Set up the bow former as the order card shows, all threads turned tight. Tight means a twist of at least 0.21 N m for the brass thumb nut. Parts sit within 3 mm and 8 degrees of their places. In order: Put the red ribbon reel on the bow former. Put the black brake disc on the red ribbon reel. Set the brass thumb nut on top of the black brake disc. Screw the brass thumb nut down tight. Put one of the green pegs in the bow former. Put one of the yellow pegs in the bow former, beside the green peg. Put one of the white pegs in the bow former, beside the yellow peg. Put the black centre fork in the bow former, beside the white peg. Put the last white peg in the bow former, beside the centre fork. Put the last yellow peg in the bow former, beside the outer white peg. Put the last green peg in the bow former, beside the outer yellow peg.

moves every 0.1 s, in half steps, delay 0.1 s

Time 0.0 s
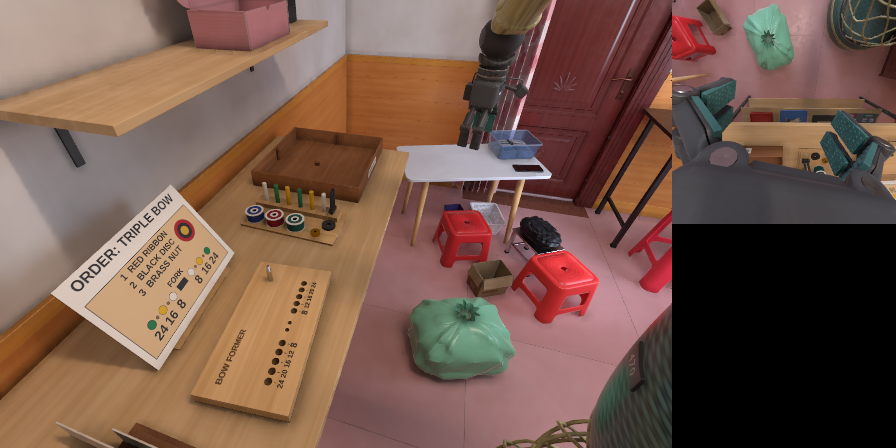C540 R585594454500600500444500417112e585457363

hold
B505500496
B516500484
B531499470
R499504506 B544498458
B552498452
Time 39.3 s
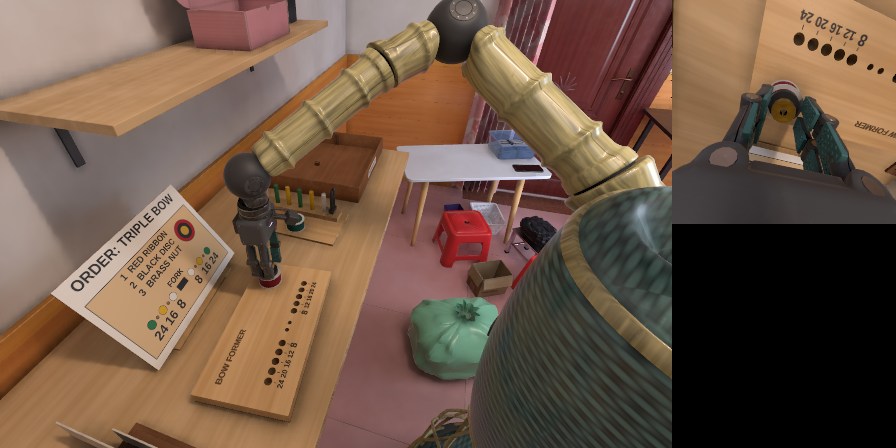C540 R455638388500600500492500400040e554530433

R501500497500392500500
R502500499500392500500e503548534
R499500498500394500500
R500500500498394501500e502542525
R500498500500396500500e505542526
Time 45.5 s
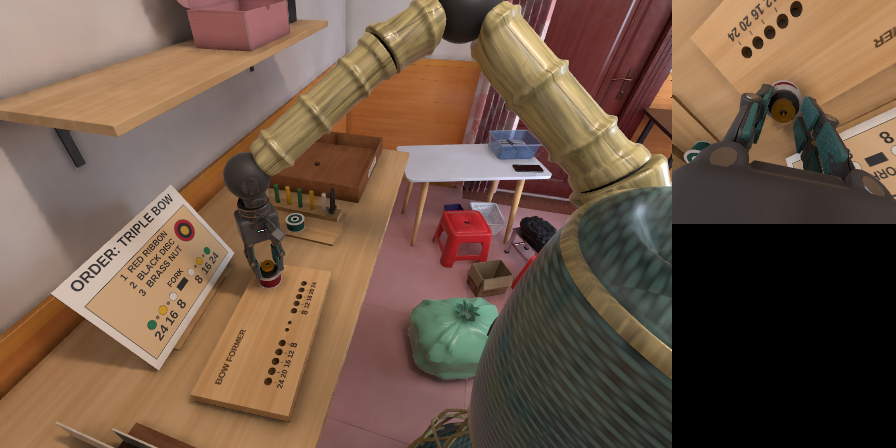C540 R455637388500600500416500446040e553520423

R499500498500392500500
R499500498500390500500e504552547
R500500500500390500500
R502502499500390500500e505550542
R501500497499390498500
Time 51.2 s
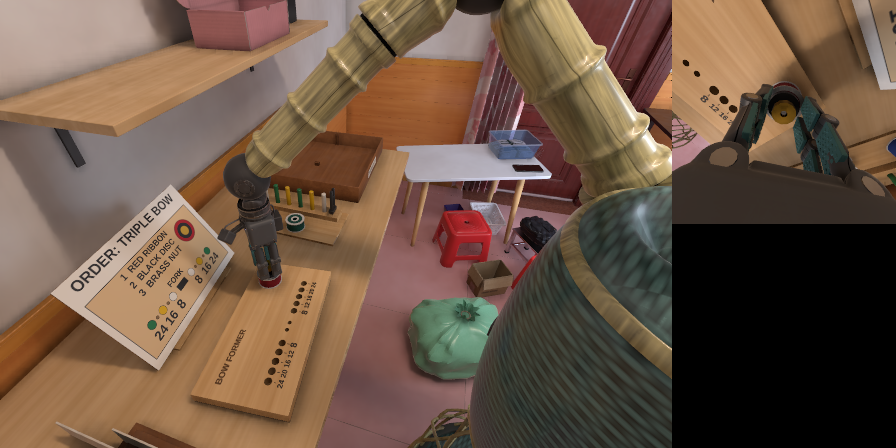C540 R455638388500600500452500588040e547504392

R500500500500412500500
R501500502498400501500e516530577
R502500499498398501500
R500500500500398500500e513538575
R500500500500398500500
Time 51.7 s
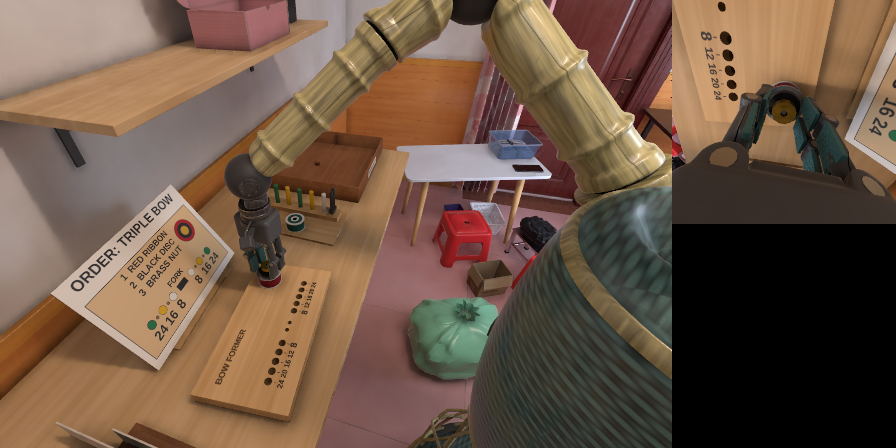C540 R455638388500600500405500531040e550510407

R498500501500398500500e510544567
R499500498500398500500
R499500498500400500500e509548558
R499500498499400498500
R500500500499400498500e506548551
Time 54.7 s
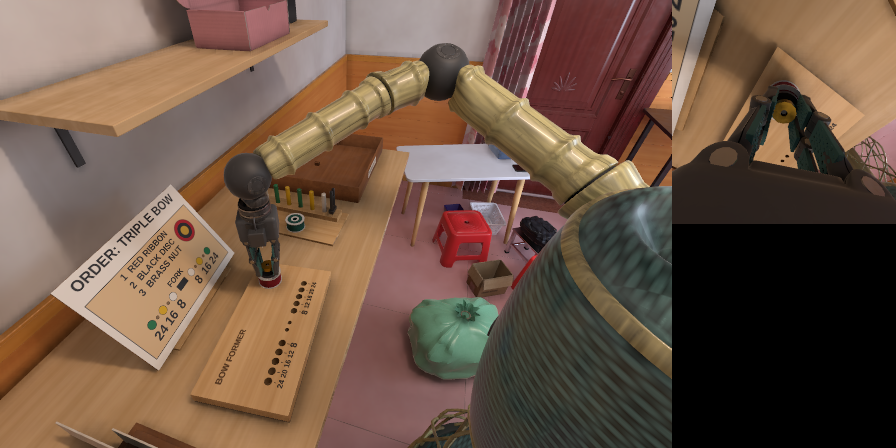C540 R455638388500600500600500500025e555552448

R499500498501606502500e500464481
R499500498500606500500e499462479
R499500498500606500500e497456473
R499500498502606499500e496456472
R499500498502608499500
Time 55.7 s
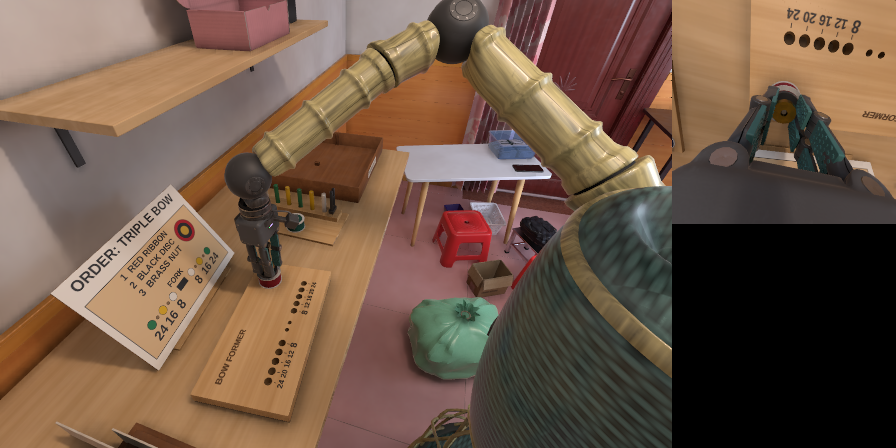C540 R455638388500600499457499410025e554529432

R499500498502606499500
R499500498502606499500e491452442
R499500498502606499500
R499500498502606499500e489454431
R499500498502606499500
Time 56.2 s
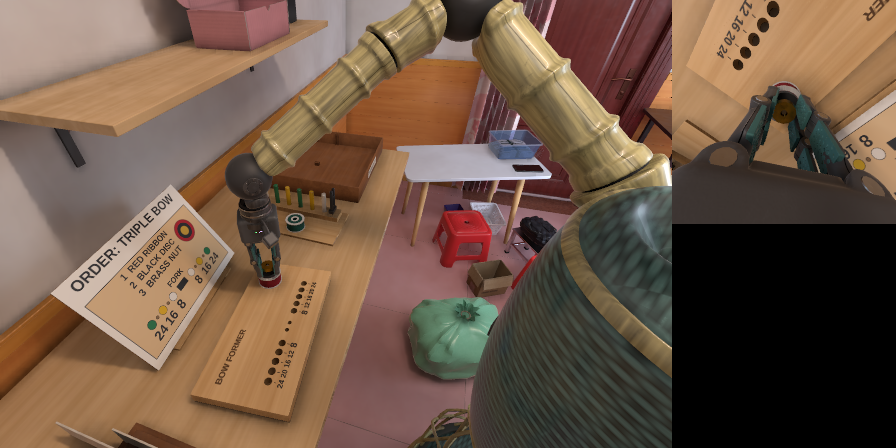C540 R455638388500600499401500489025e552516418

R499500498502606499500e486460423
R499500498502606499500
R500500500502602499500e484470423
R500500500502582499500
R500500500502560499500
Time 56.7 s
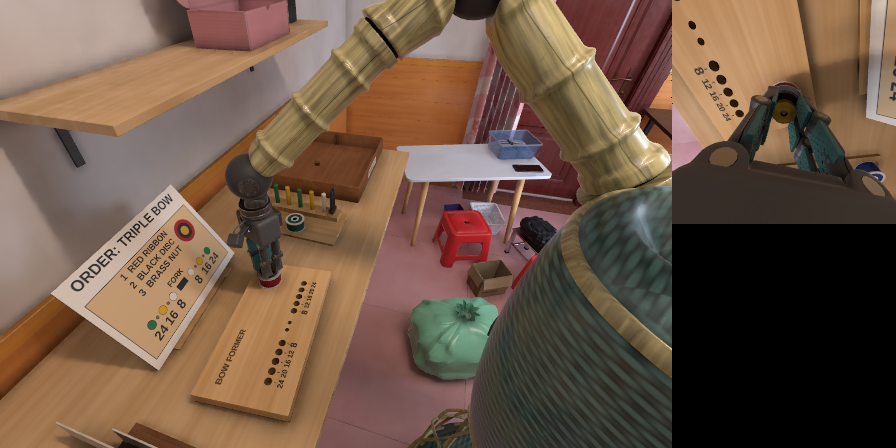C540 R455638388500600499436500577025e548506398

R500500500502532499500
hold
hold
R500500500500498500515
R500500500500494500500
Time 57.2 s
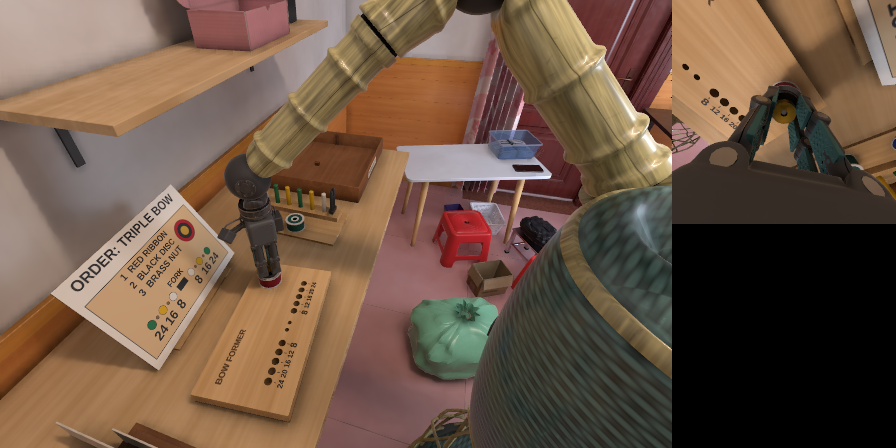C540 R455638388500600500461500592025e547503391

R500500500500482500500e502506518
R500500500500468500500
R500500500500440500500e508516550
R500500500500412500500
R500500500500398500500e514534577
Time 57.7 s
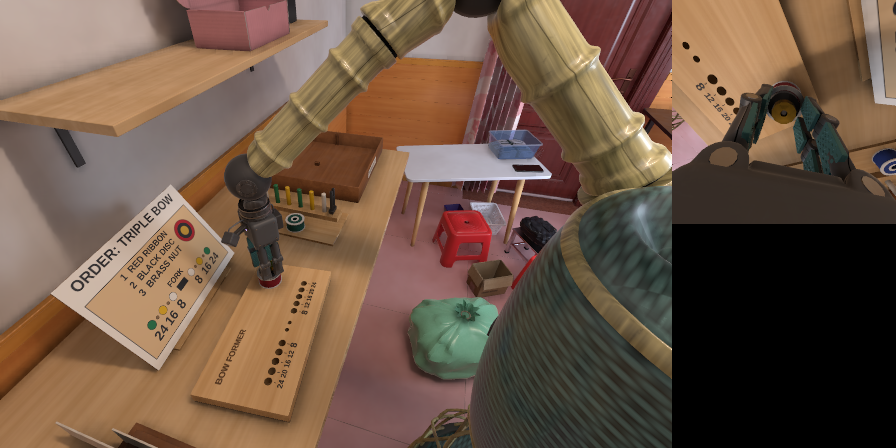C540 R455638388500600500437500578040e548505397

R500500500500396500500
R500500500500398500500e512540573
R499500498498398501500
R499500498498396501500e510546567
R500500500500398500500
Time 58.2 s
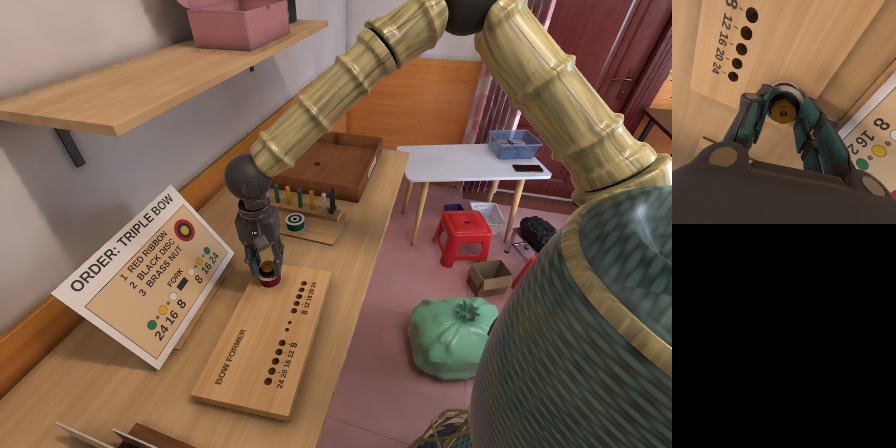C540 R455638388500600500400500492040e552515417

R500500500500398500500e507548555
R499500498500396500500
R500502500500396500500e505552549
R500500500500398500500
R500500500499398498500e504548540
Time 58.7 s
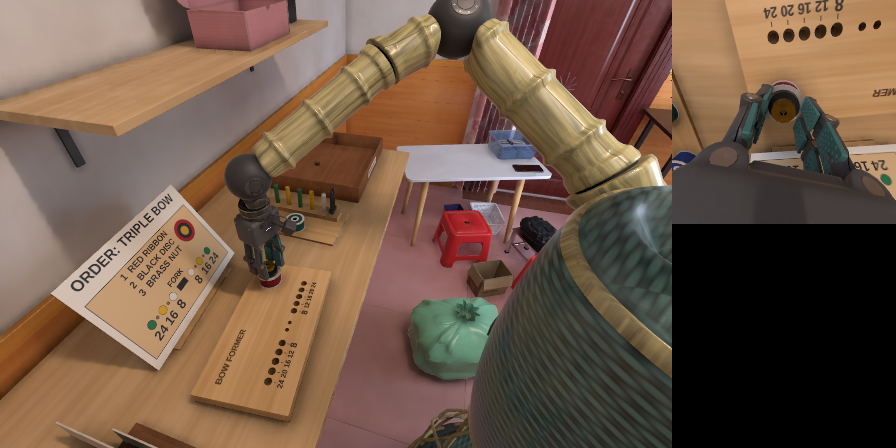C540 R455638388499600500452500412040e554528432

R501500497499398498500e503548538
R502500499500398500500e503546534
R500500500500396500500
R499500498500398500500e500542526
R499500498500396500500
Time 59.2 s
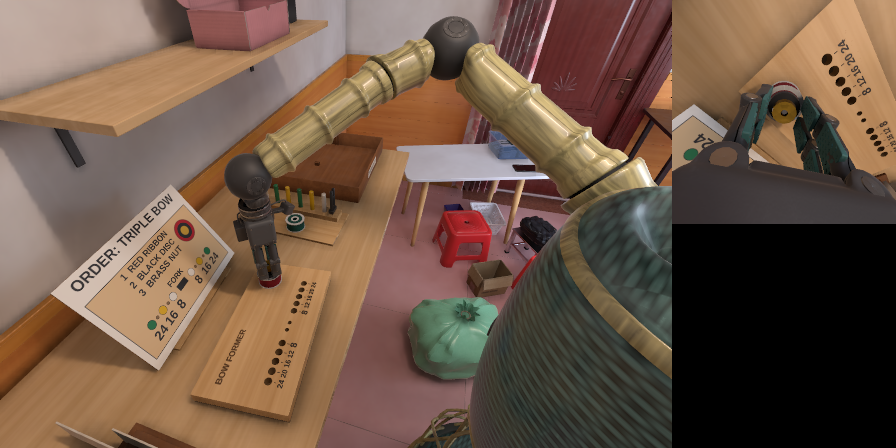C540 R455638388500600500545500411040e555540441

R500502500500396500500e502538522
R502500499500398500500e502542522
R500500500500398500500
R500500500500396500500e501534516
R499500498500398500500
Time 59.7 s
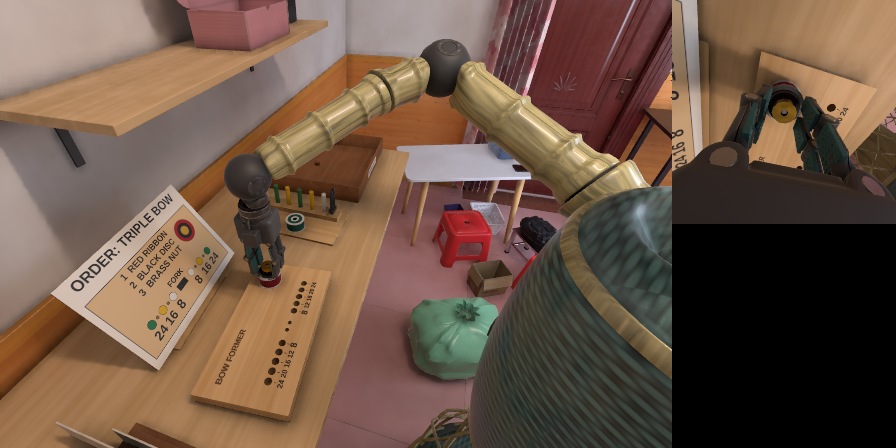C540 R455638388500600500599500488040e555551447

R500500500499398498492e500534514
R500500500499396498500
R500502500500404500477e500530512
R501500497500442500500
R499500498500486500500
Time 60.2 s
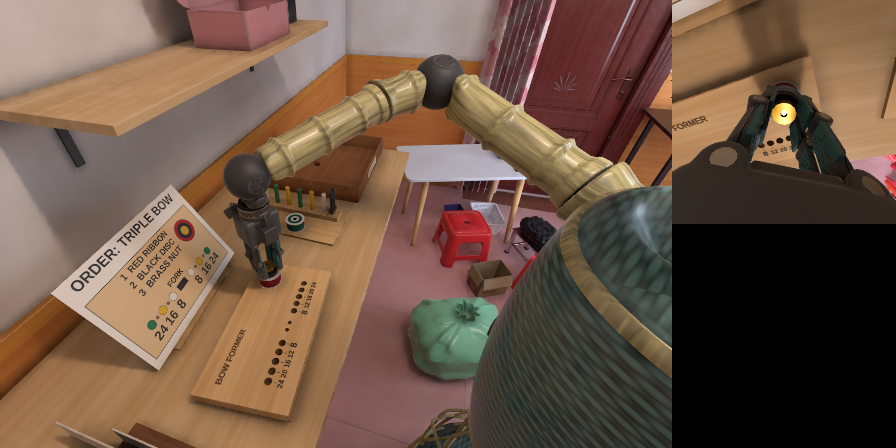C540 R455638388500600500567500574026e555560451

R499500498500514500500
R499500498500532500500
R499500498500562500500e502486496
R499500498500588500500
R499500498500600500500e500472488
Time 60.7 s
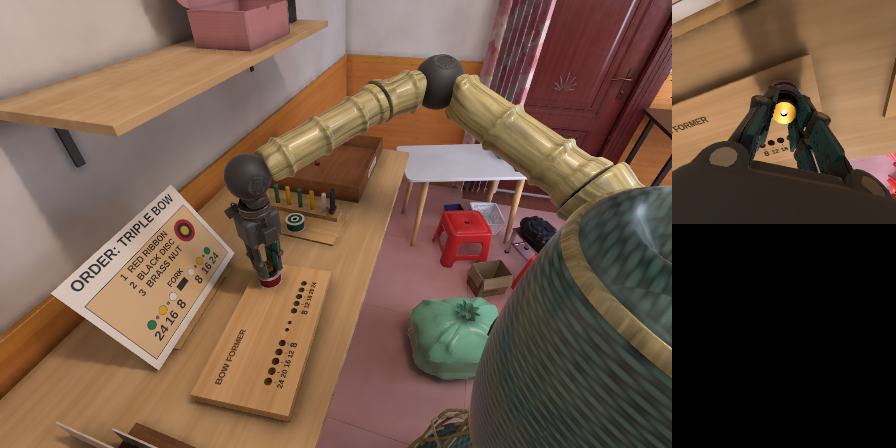C540 R455638388501600500579500561025e555558450

R499500498500604500500e499470487
R499500498502604499500e500468486
R499500498502604499500
R499500498502604499500e500462481
R499500498502606499500
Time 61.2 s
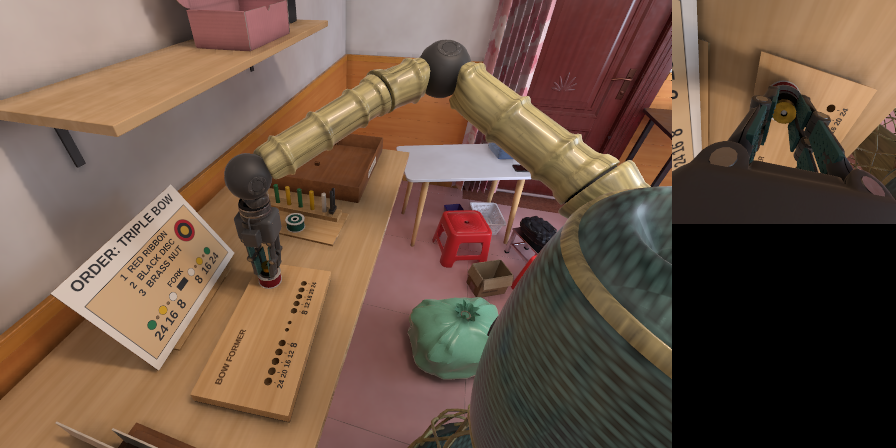C540 R455638388500600499595500470025e555549446

R499500498500606500500e498460478
R499500498500606500500e498462478
R499500498502608499500e496458472
R499500498502608499500
R499500498502608499500e496454464
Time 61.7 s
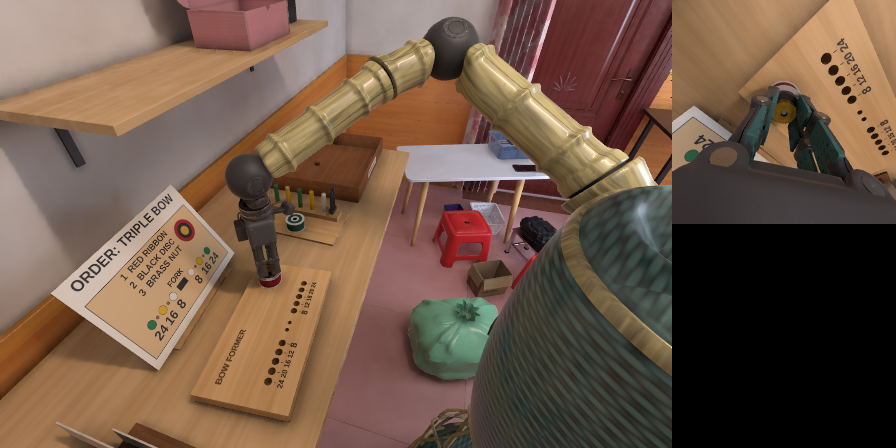C540 R455638388500600499515499401025e554536438

R499500498502608499500
R499500498500606500500e495454458
R499500498502608499500e495454456
R499500498502608499500
R499500498502608499500e490450444
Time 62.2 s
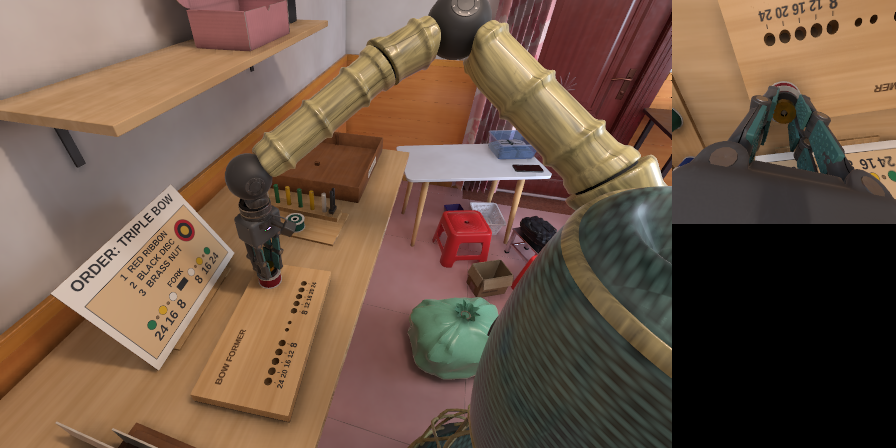C540 R455638388500600499430499428025e553526430

R499500498502608499500
R499500498502606499500e488452434
R499500498502606499500e489456431
R499500498502608499500e486458426
R499500498502608499500
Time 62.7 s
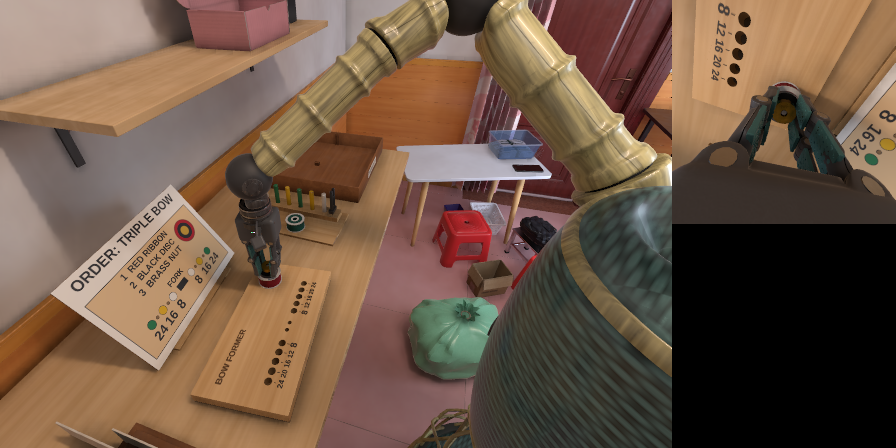C540 R455638388499600499402500521025e551513413

R499500498502608499500e483464418
R500500500502590499500
R500500500502568499500
R500500500502540499500e491492468
hold
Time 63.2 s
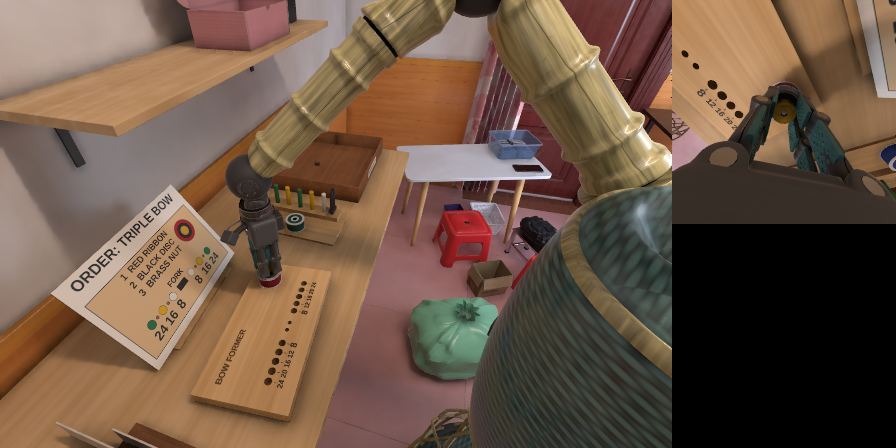C540 R455638388499600500454500589025e548504395

hold
R500500500500498500515
R500500500500494500500
R500500500502482499500
R500500500500468500500
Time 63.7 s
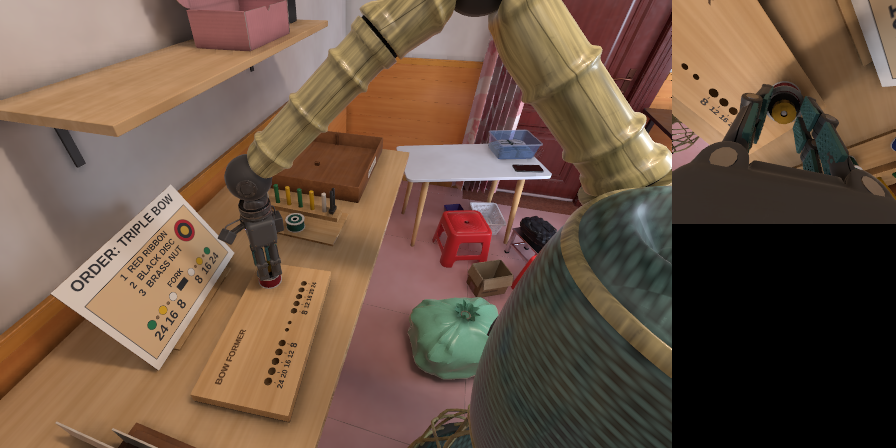C540 R455639388500600500457500590040e547505394

R499500498500438500500e508518550
R500500500500408500500
R501500502500396500500e515536578
R500500500500396500500
R500500500499394498500e512544573
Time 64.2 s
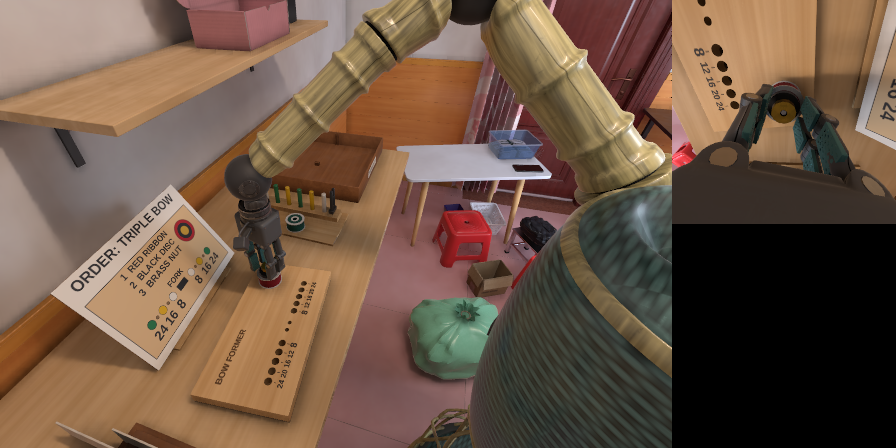C540 R455639388500600501408500538040e551512411

R499500498499394498500
R500502500498394501500e510548567
R500500500498396501500
R500500500500394500500e508550557
R499500498500396500500
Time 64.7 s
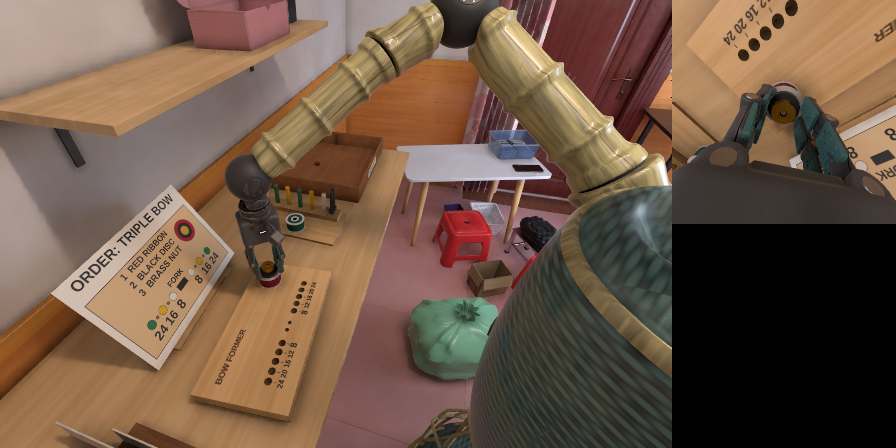C540 R455639388500600500413500451040e553522425

R500502500500396500500e506550546
R502500499500394500500
R500500500499394498500e503550538
R499500498500394500500e502550537
R500502500500394500500
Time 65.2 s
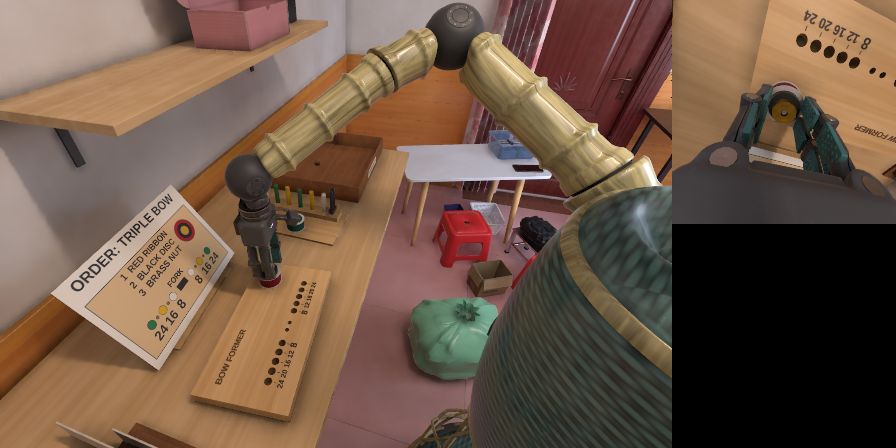C540 R455638388500600500494500400040e554535438

R502500499500394500500e501542528
R499498498500394500500
R500500500500396500500e501544523
R500502500500396500500
R500502500500394500500e500540519
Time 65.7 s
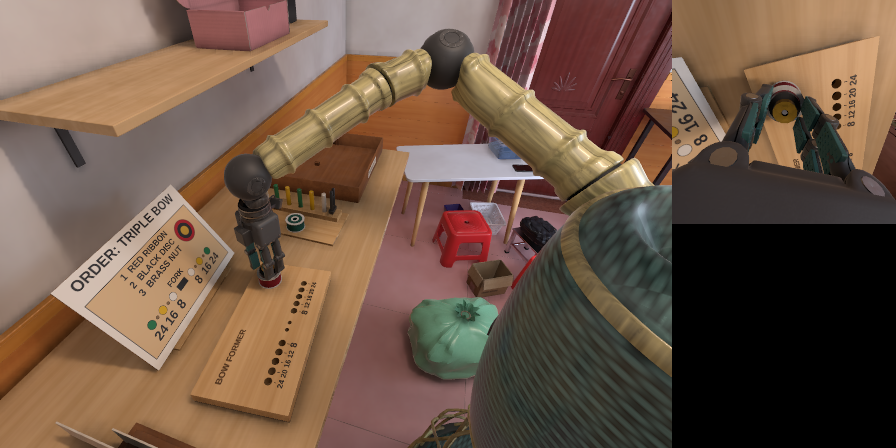C540 R455638388500600500581500441040e555547445

R499498498500394500500
R499500498499394498500e498538516
R500500500500394500500
R500502500500394500492e499534513
R502500499500394500500
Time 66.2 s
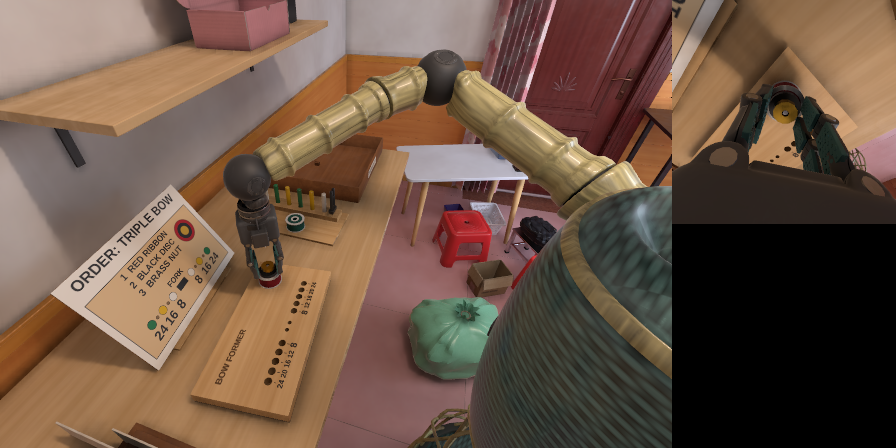C540 R455639388500600500593500537040e555557449

R501500497500402500500e499530510
R500500500500440500500
R500500500500478500500
hold
hold
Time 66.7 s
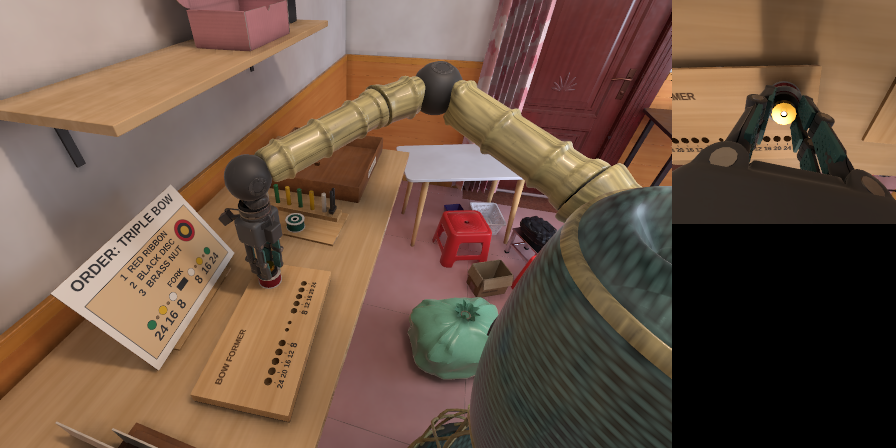C540 R455639388500600500549500587032e555562452

R500500500500504500484
R500500500500508500500
R500500500500516500500
R499500498500530500500
R499500498500562500500e500488496
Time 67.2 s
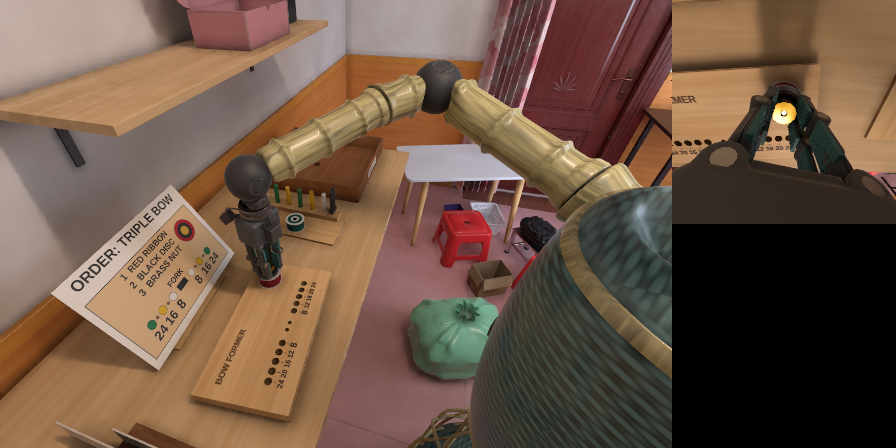C540 R455639388500600500555500584025e555561451

R499500498500590500500
R499500498500602500500e501472490
R499500498500602500500
R499500498500602500500e499470487
R499500498500604500500e499472487
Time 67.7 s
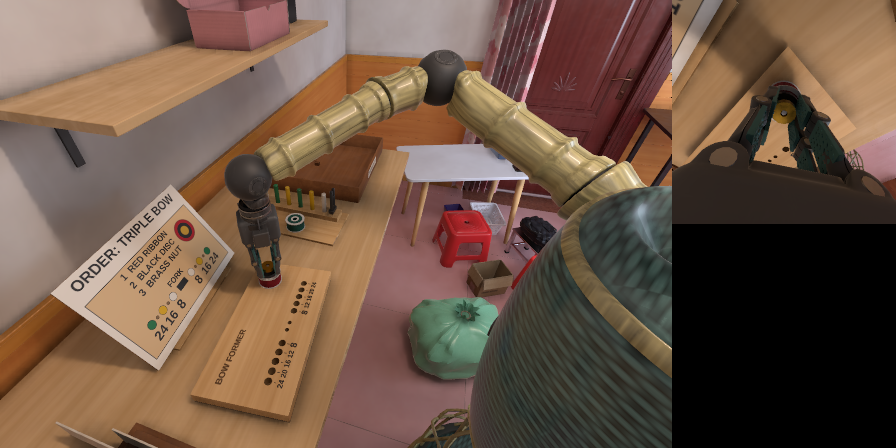C540 R455639388500600500598500520024e555555449

R499500498500602500500
R499500498502602499500e497464481
R499500498502604499500
R499500498500604500500e498462478
R499500498500604500500e498464478
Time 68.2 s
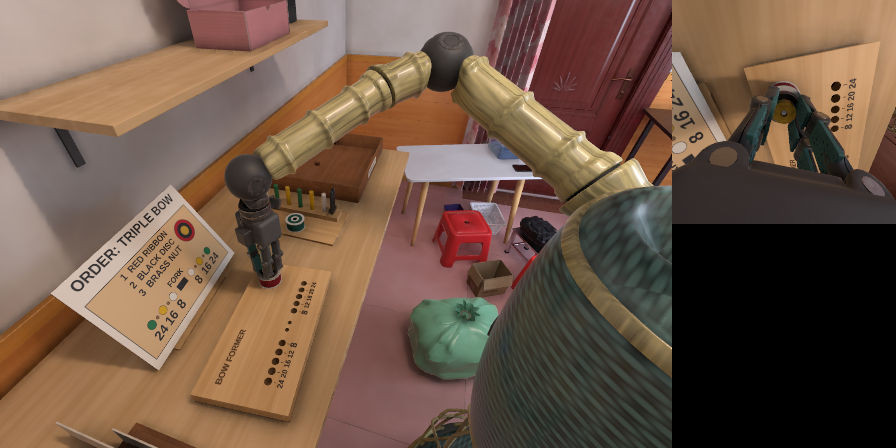C540 R455639388500600500571500430024e555545444

R499500498500604500500
R499500498502604499500e497458469
R499500498502604499500
R499500498502604499500e496456464
R499500498502600499500
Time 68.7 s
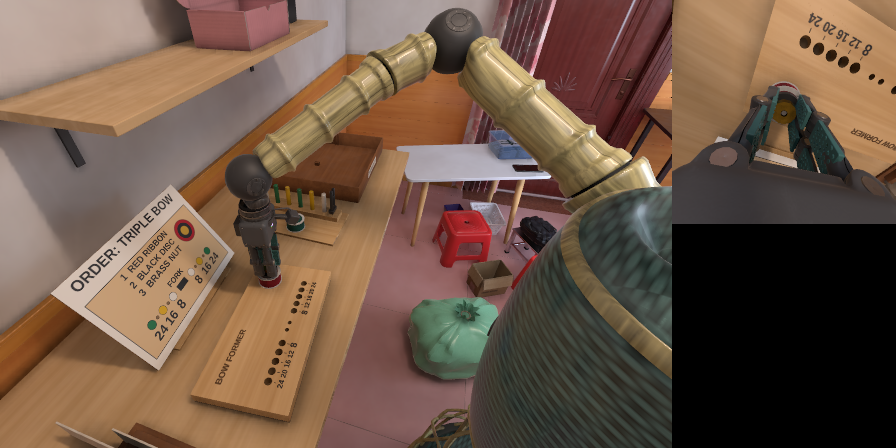C540 R455639388500600499481499402024e554534437

R499500498502592499500e494458461
R499500498502582499500
R499500498502570499500e494468466
R499500498502560499500
R499500498502556499500e495474470
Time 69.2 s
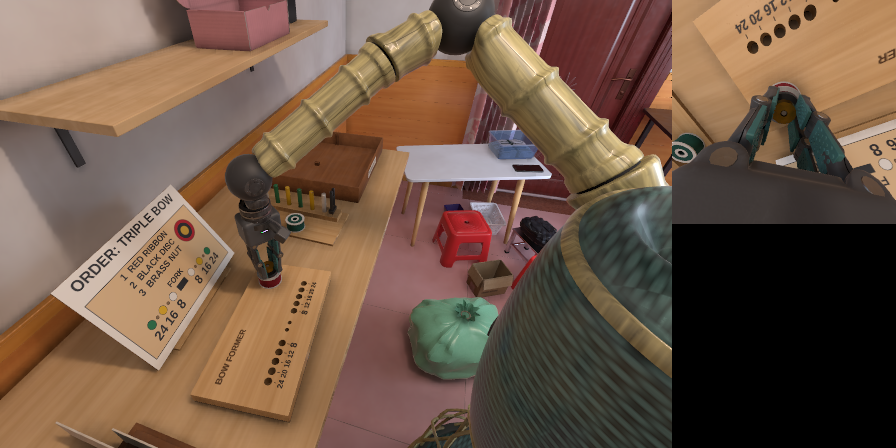C540 R455639388500600500415500448024e553524427

R499500498502556499500
R499500498502554499500
R499500498502552499500e495478470
R500500500502544499500
R500500500500536500500
